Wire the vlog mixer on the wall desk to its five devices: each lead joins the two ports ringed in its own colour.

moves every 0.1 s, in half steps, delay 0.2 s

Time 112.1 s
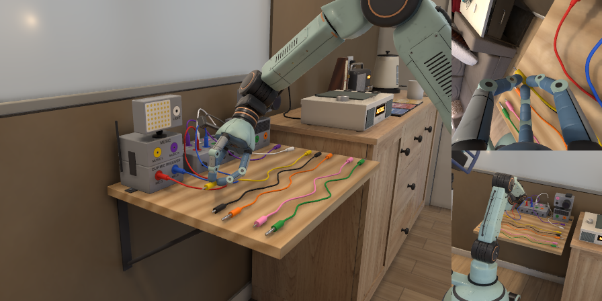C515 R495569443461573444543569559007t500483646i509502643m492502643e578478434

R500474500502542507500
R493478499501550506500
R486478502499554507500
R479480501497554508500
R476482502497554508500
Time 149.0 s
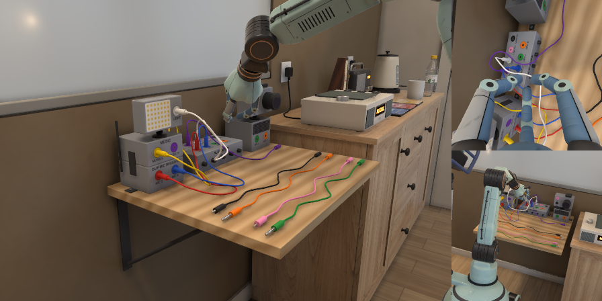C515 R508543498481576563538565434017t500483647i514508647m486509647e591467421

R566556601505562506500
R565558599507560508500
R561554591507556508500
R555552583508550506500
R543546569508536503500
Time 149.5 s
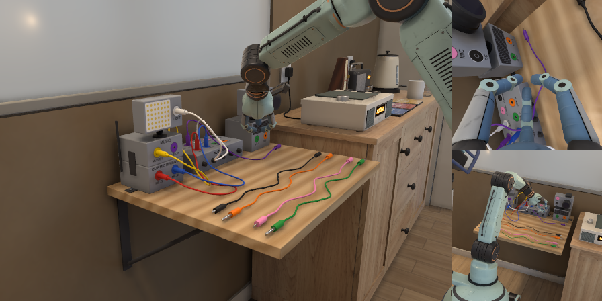C515 R527558525513575565492566426017t500483647i514508647m486509647e580477434

R532540553507522501500
R521528534503512500500
R511520521501506498500
R505512509
R502506504
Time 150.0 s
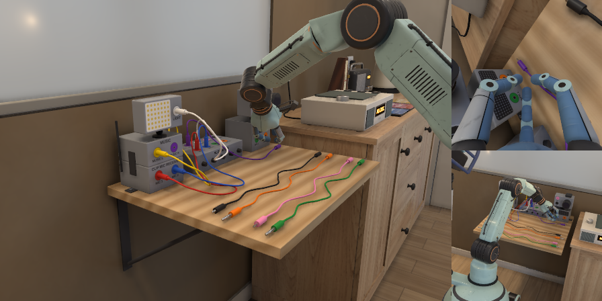C515 R538569542530572562468569435017t500483647i514508647m486509647e573488446

hold
hold
R504506511500498500500
R510514523502494501500
R515522529502492501500
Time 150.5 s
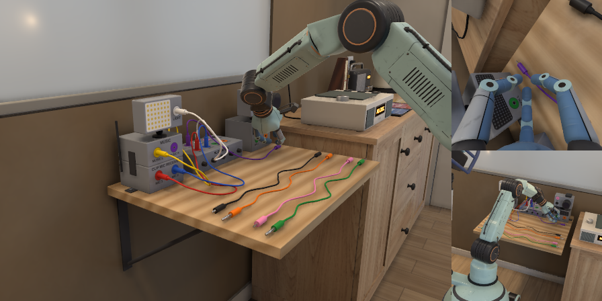C515 R539571544531572562468570436017t500483647i514508647m486509647e573489448

R515524529499490502500
R510526523
R508526516
R501522508500500497500
R500518503
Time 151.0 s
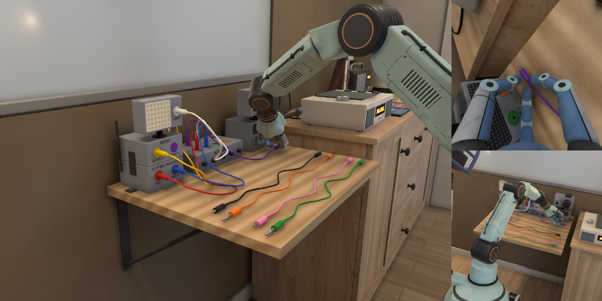C515 R542576551526572564471569434017t500483647i514508647m486509647e574491451

R500512500
Ri501503501
Ri501504501
Ri501505502m498505502
Ri492498500m509498499
Ri487495493m513495493
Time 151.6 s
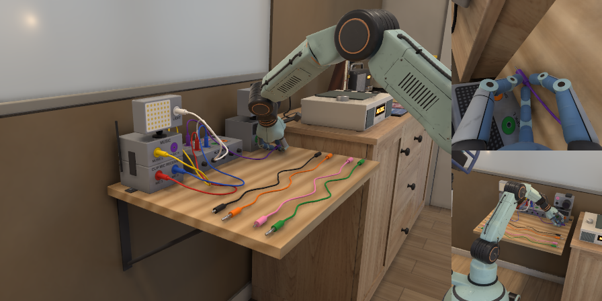C515 R542579552527572564472569434015t500483647i514505646m486505645e573493453

Ri488496493
Ri494500496m506499496
Rt500500499i494502497m505501497
Rm506501498
Rt500499499i494501497m506500497
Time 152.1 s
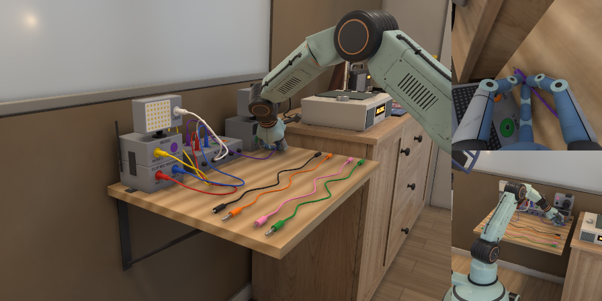C515 R542580552527572564472569434007t500483647i509502643m492502643e573493453

hold
Rt500500501
Rm507499496
Rm508498495
Rm509497494
Rt500501499m510497494
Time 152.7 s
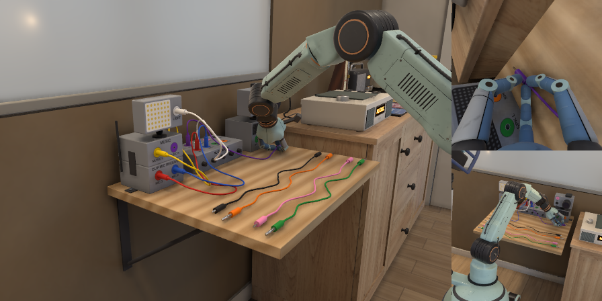C515 R542580552527572564472569433008t500482647i509502643m492503643e573493453

R500500500
R500492500
R500480497
R498470496t500499500
R496464495m510497494
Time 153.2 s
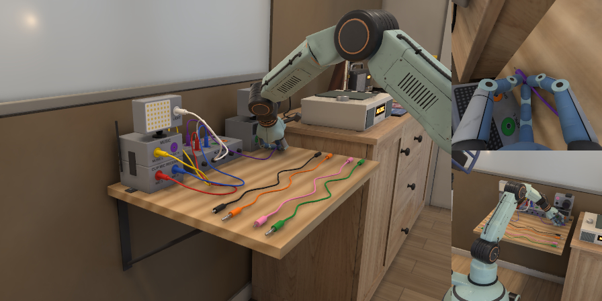C515 R542579552527572564472569433007t500483646i510503643m493502642e573493453

R496462495
R498462496
R500476497
Ri492499496m508498495
hold
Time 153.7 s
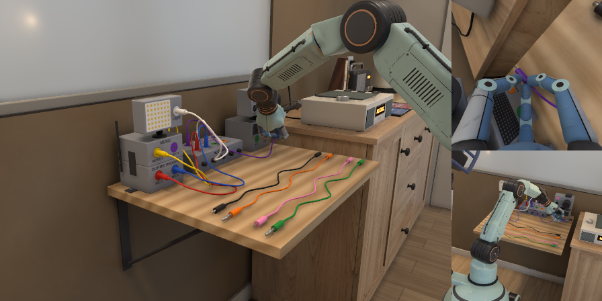C515 R542569550527572564472569434007t500482646i511503644m494501641e575489450

hold
R509486482498500499500
R518472461497498498500
R517468435495490496500
R510472412494482495500
R497468399494474495500
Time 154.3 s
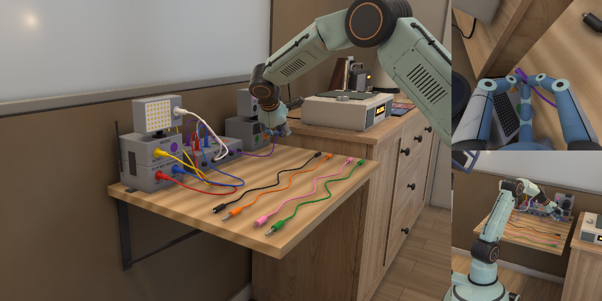C515 R544566546527572563473569433007t500482646i511503643m494501641e577485446

R486462393494466495500
R478458392494462498500
R474458394496462499500
R468458394497460500500
R465460397498460503500
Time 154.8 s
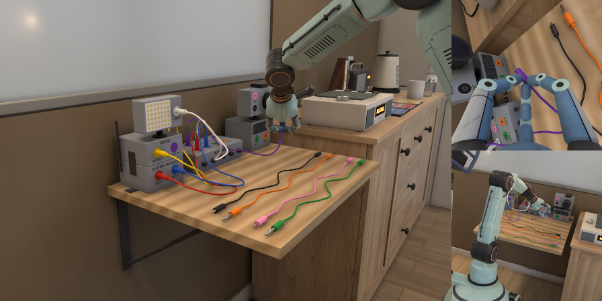C515 R542557519513574566495566425007t500482646i511503643m494501641e590469427

R463462398499458504500
R460464395501456506500
R454466396499454507500
R451470399499454507500
R446476400501454506500
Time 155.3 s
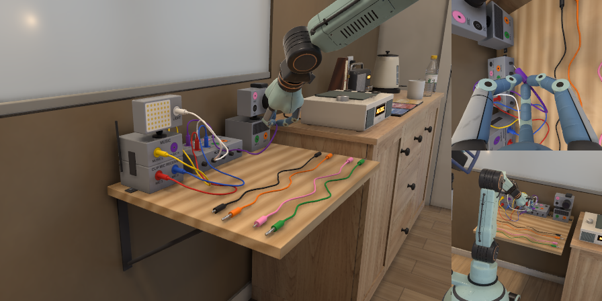C515 R532546490485574565523567429007t500482646i511503643m494501641e608461411

R440482401501454506500
R435490404500454503500
R429498409500456503500
R419506415502458501500
R414518428501460498500
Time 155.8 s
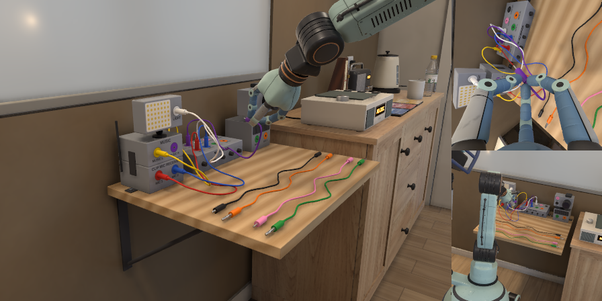C515 R518540466458572555545569443007t500482646i511503643m494501641e620460409

R406534458501466496500
R405548495505476494500
R422552533505488494500
R443546557504498495500
R461536561504504498500
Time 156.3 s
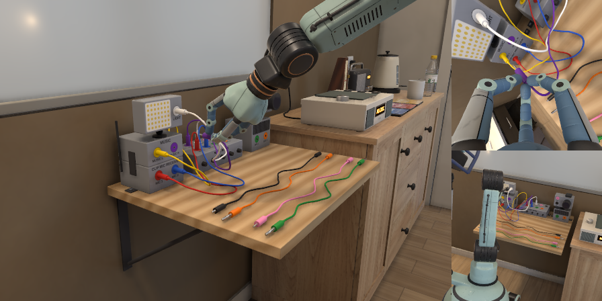C515 R493547449444573539564568465007t500482646i511503643m494501641e604462414

R470530555504506498500
R477520540503506500500
R483510525
R492504514
R495502509
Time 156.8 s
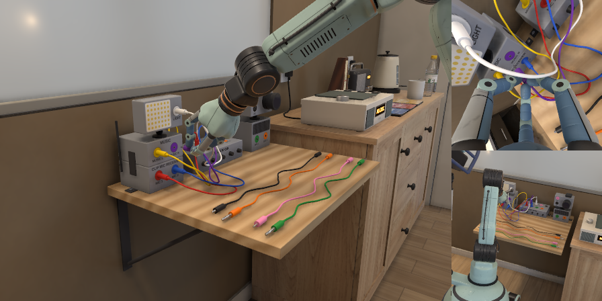C515 R482556462447574542566567466007t500482646i511503643m494501641e588468418

hold
hold
hold
R494502505496502505500
R489502511494500511500
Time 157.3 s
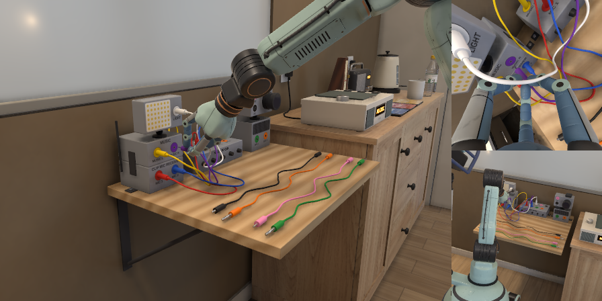C515 R481557464447573543566567466007t500482646i511503643m494501641e586468419

R489502511
R492504507
R491504505
R489504504
R491500505502500497500
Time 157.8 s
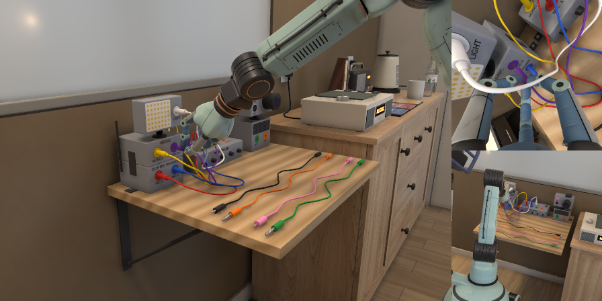C515 R478558466444572541562569464007t500482646i511503643m494501641e585469420

R491498505505500496500
R489498507505500496500
R488500509505500496500
Ri492497496
hold
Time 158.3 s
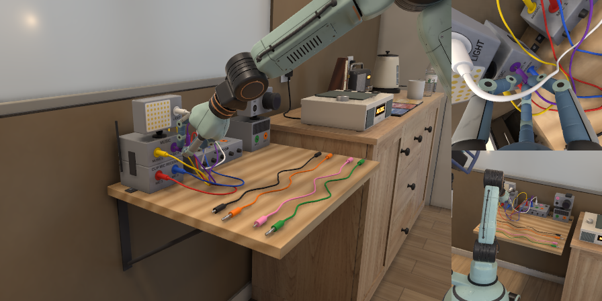C515 R476558467446572543564569466008t500482646i510505644m494503641e583470420

hold
R492498507
R488496509m508495494
R487498510
R486498512
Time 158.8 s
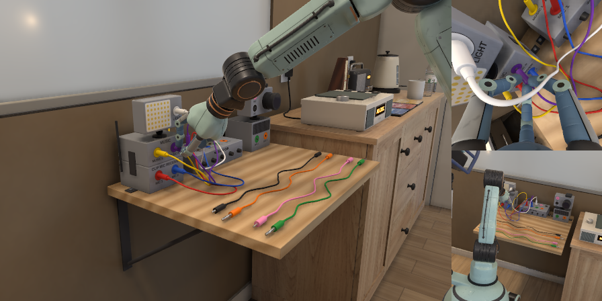C515 R475558468446572544565569467008t500482646i510506644m494504641e582471420

R485498513
R483500515
R482502517i495494497m509493494
R481502515
R482502514
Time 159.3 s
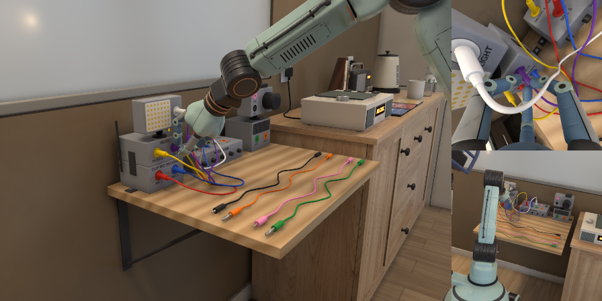C515 R474557468447572544565568467012t500482646i509510644m491507642e581472421

hold
R483504512
hold
hold
hold
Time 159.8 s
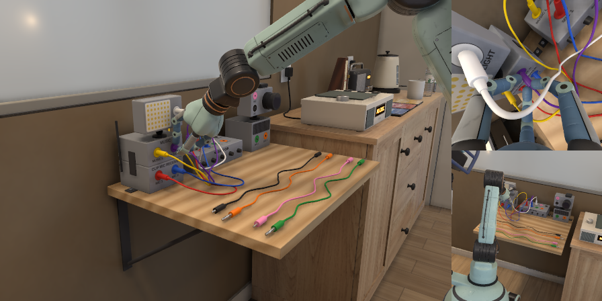C515 R473557470447572544565568467014t500482646i509512643m490506642e580472421

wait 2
R487504510i497494499m510495494
R486504515
R488504516m509495495
R490506513
R490508510
